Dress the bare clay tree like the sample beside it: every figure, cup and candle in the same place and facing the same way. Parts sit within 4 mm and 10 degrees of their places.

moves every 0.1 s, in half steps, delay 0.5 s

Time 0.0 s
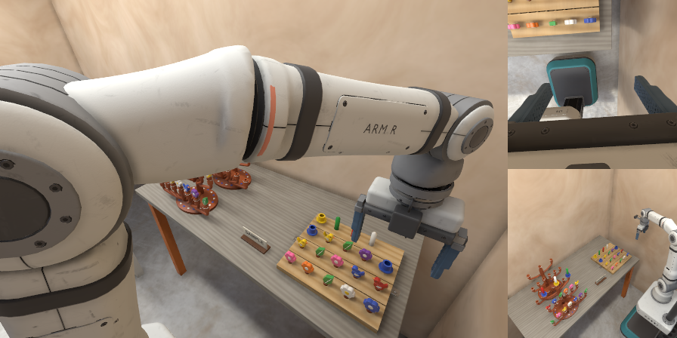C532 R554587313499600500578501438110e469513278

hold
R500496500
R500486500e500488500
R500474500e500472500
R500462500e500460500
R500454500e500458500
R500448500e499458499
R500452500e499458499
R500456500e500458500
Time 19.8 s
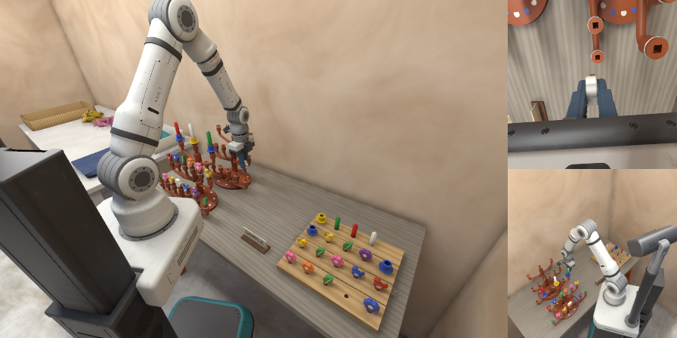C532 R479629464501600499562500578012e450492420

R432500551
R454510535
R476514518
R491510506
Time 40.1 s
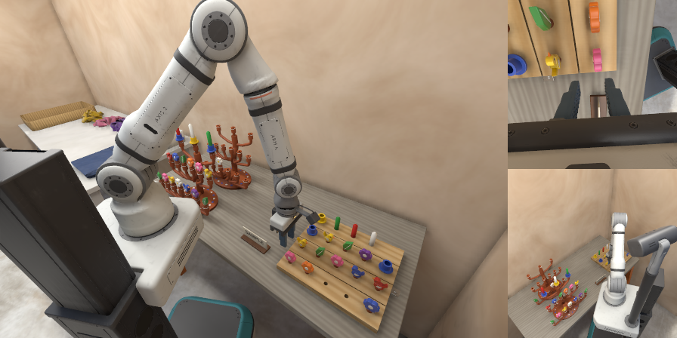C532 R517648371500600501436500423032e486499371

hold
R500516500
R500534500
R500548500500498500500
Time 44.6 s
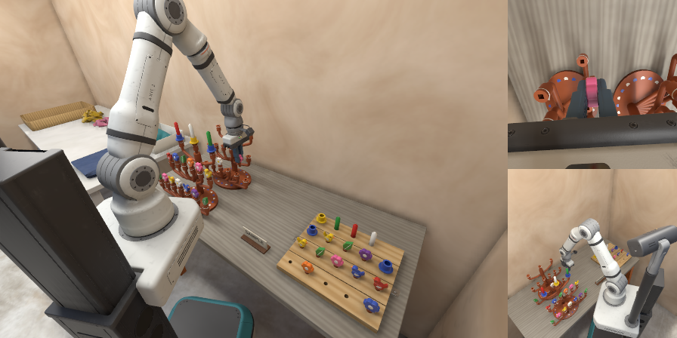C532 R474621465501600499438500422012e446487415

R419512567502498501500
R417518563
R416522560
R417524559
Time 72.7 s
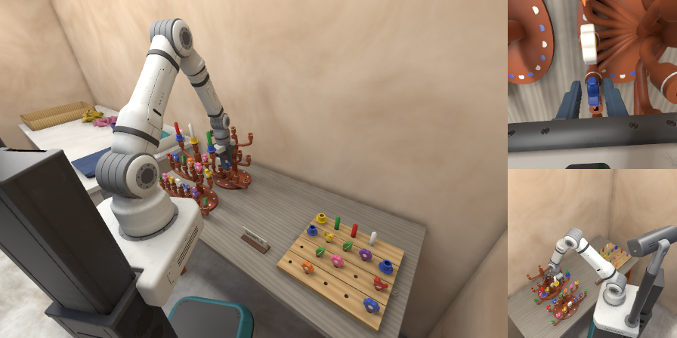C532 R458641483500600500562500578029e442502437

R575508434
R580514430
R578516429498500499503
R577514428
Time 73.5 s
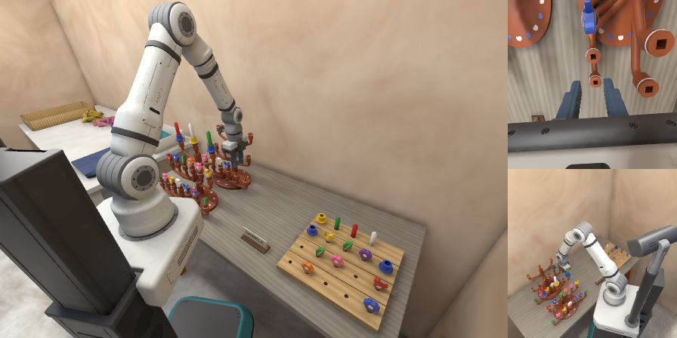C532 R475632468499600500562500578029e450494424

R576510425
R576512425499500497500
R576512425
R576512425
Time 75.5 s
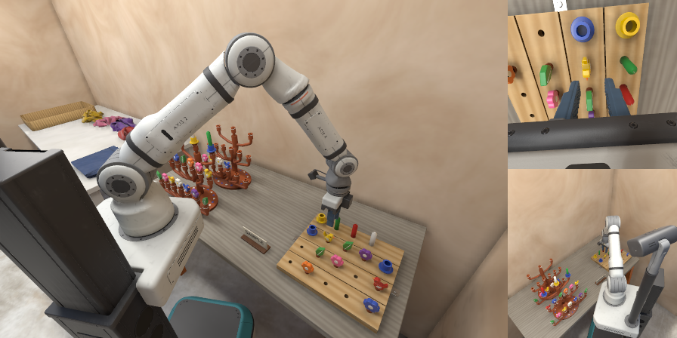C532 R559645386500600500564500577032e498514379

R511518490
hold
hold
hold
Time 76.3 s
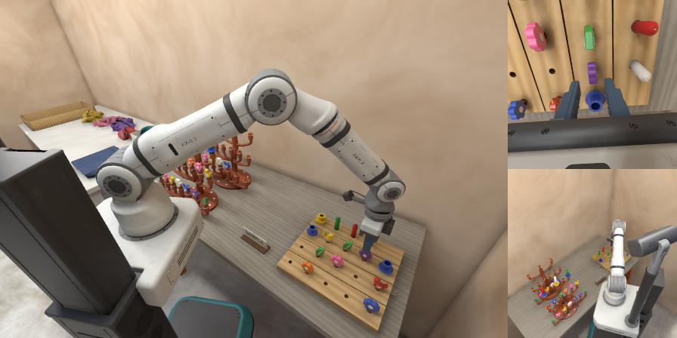C532 R578651367500600500564500577032e508530367

R500544500
R500528500
R500514500
hold
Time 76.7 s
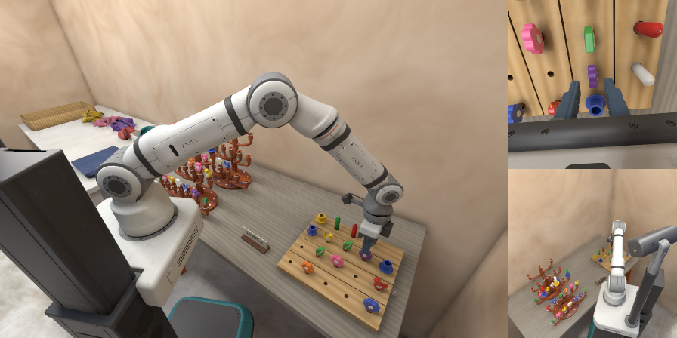C532 R578655367500600500564500577032e509532368

R500500500
R500498500500500500468
hold
hold
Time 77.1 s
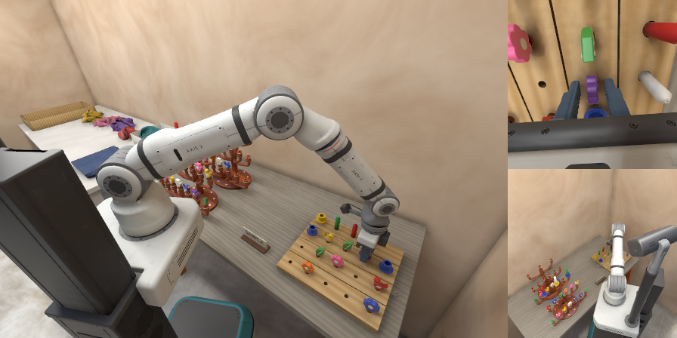C532 R578664367500600500564500577032e511539368

hold
hold
hold
R500496500
R500478500
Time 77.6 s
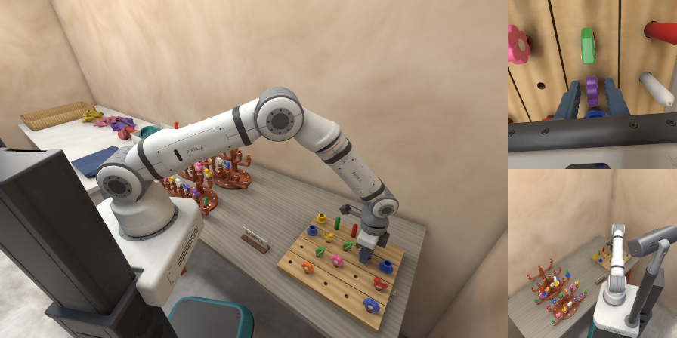C532 R578664367500600500564500577031e511539368

R499454502
R495432508
R488418519
R468422539
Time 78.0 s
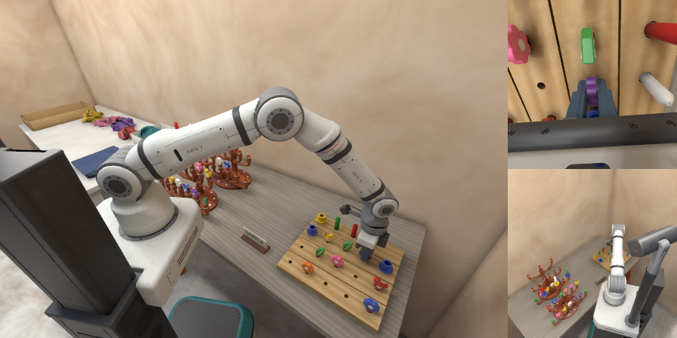C532 R578664367500600500564500577012e511539368

R449434558
R437454569
R428472572
R424484575
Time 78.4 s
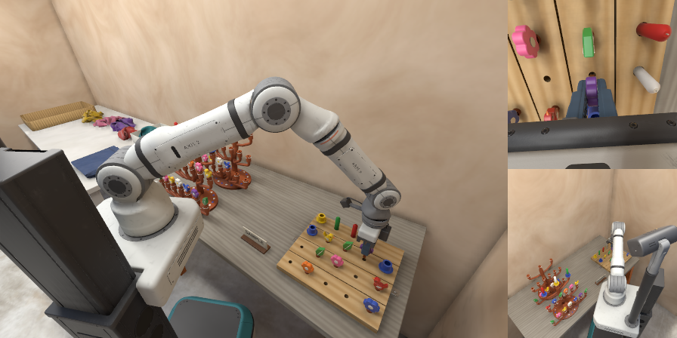C532 R578655367500600500564500577012e509532368

R421488575502498501500
R421492575
R424492575
R423492576
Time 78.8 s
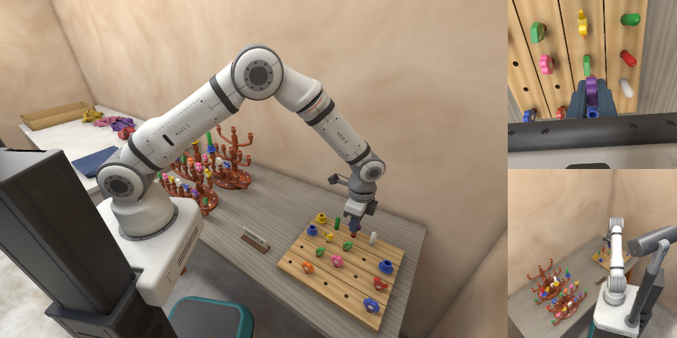C532 R568641379501600500564500577012e500517374

R421490575
R423490576
R424490575
R424490575
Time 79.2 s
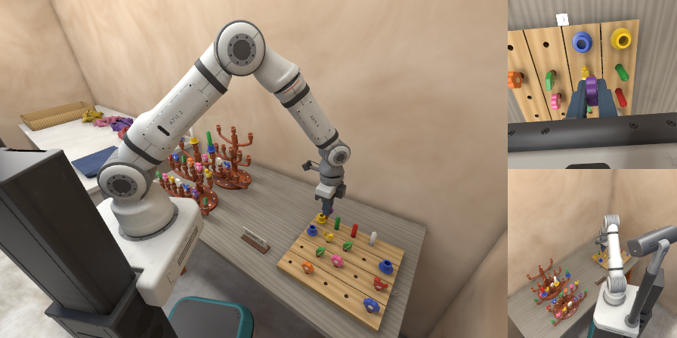C532 R551638395500600500563500577012e492507384

R423490576502498501500
R423490576
R423492576
R423492576
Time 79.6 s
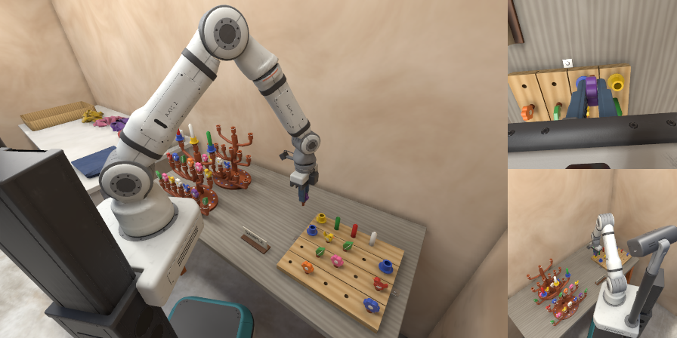C532 R534636412500600500563500577012e483500393

R423494576
R424494578
R426492579
R425490576
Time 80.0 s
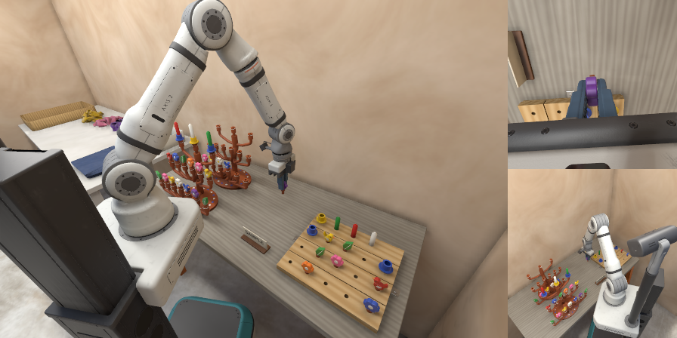C532 R517634428500600500563500578012e473496403

R424486575502498501500
R422484574
R422486574
R428492568
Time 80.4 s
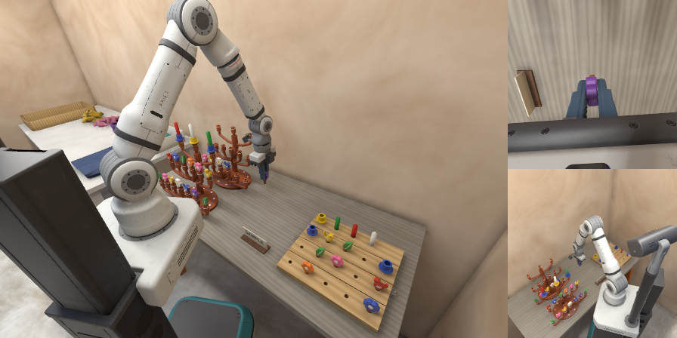C532 R500633445501600500563500578012e463494412

R436500559
R458510540
R479518518
R494514506
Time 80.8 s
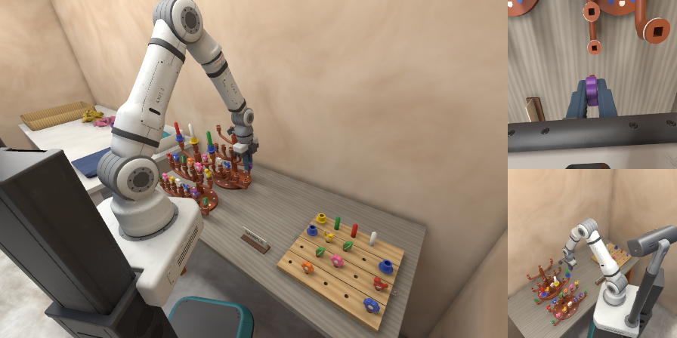C532 R483630461501600500562500578012e453492420

hold
hold
hold
hold
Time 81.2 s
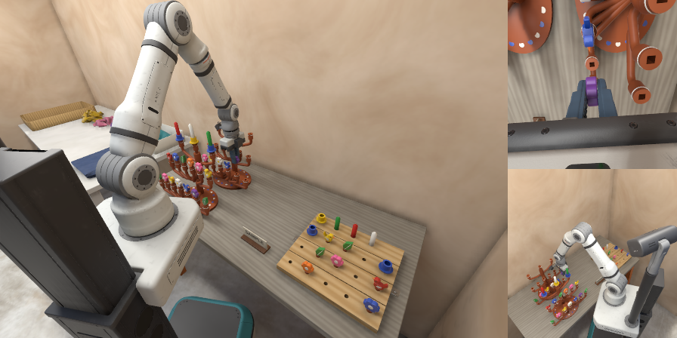C532 R469630474501600500562500578012e445494426

R501512498
R501522498
R501528498
R500526500
R500526500
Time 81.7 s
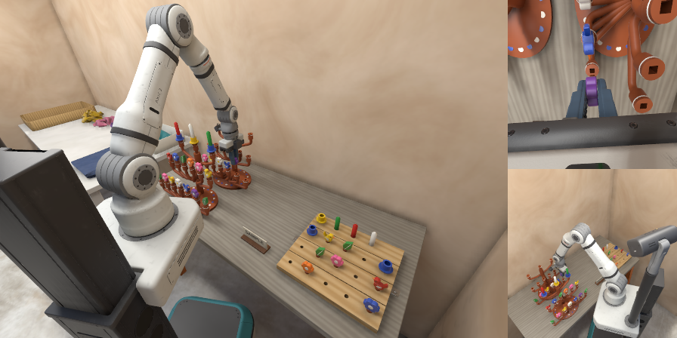C532 R469632475500600500562500578012e445495427

R500526500
R500526500
R500524500
R500514500
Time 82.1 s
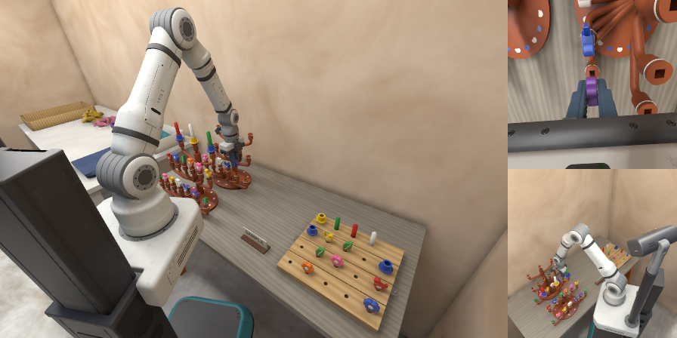C532 R469636475500600500562500578012e447497430

hold
hold
R500502500499500502515
hold
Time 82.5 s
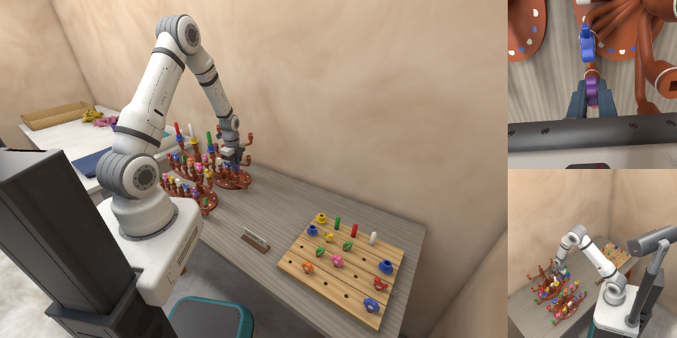C532 R469642474500600500562500578012e448501433

R500500500500500500500
hold
R498482499
R500452500
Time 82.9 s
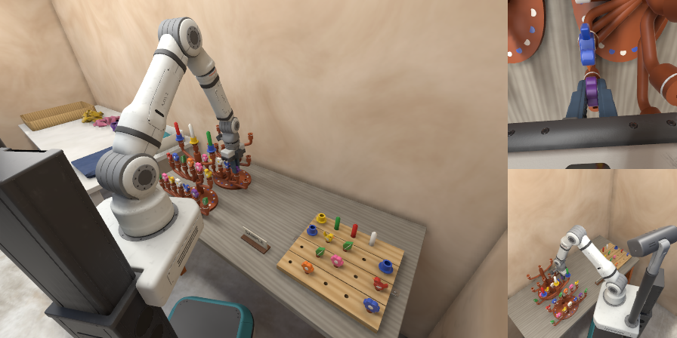C532 R469643474500600500562500578012e449502434

R505438492
R514448478
R528472461
R545496441
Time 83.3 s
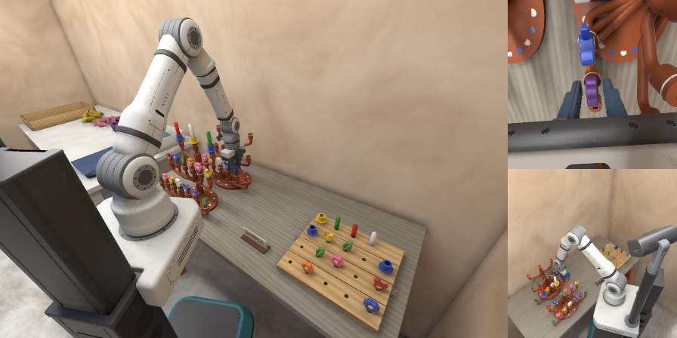C532 R469643475500600500562500578027e449502434

R556508427
R559514419
R558514416498500499504
R559512414
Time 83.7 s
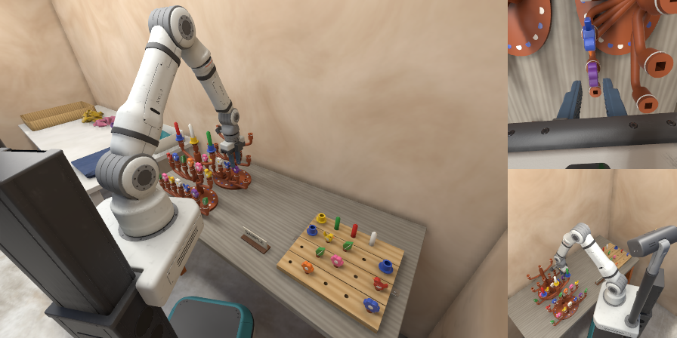C532 R470633472500600500562500578027e447495427

R561510416
R561508416500502500500
R559510414
R559512414
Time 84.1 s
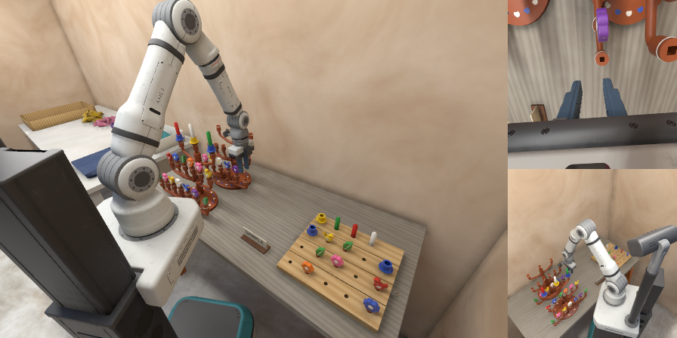C532 R481633458499600500562500578027e454493420

R558512416
R560512417
R561512416498502499500
R561510416
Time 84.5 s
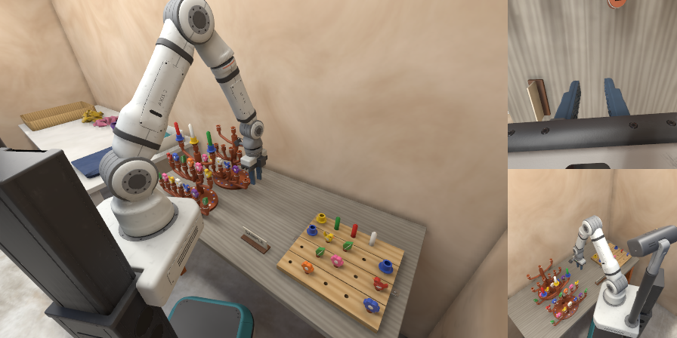C532 R495636439499600500562500578031e463493411

R558510416
R558512416
R561514416
R561514416
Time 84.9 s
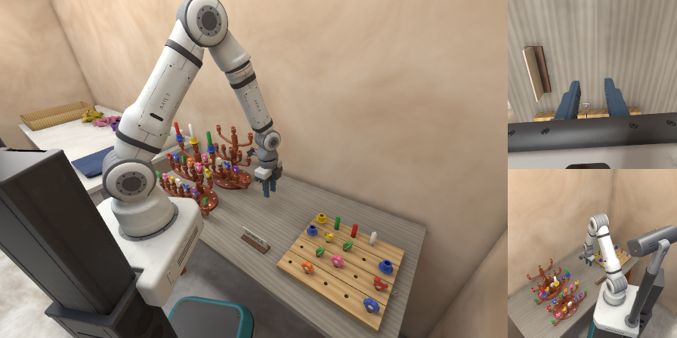C532 R508638421499600500563500578031e473495401

R558512416498502499500
R558508416
R556510420
R551516428
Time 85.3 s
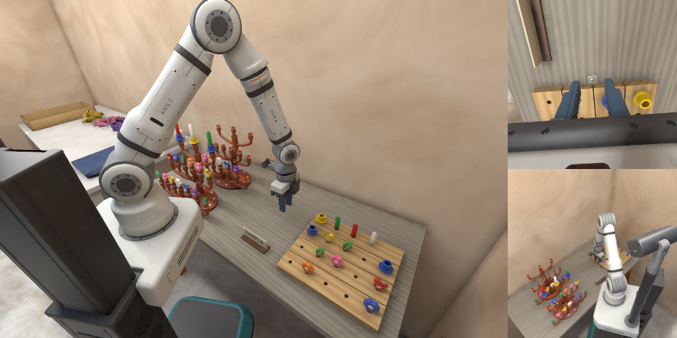C532 R521641402499600500563500577031e482498389

R536522447
R520522472
R505518492
R501508498
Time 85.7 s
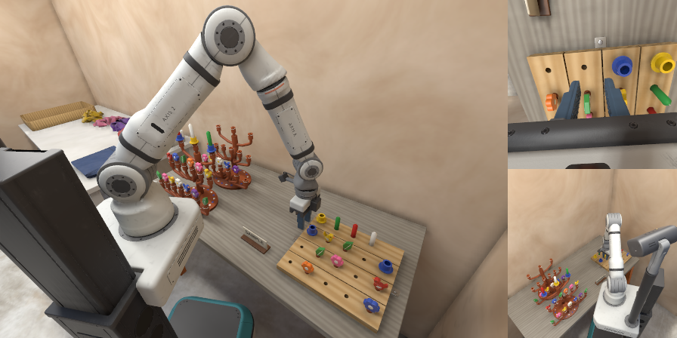C532 R534644384499600500564500577031e489503378

hold
hold
hold
R501518503
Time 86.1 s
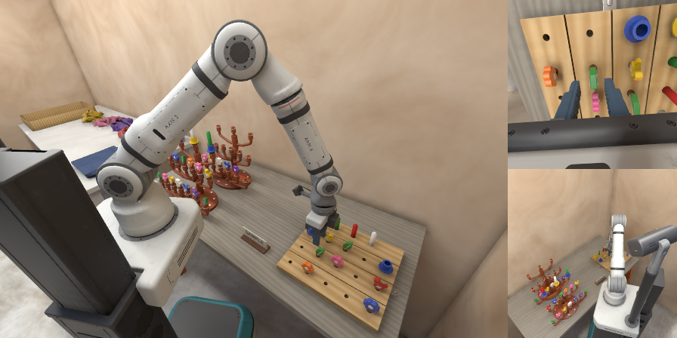C532 R542648372499600500564500577031e494508371

R502538504
R503554502501498498500
R500558500
R498548499
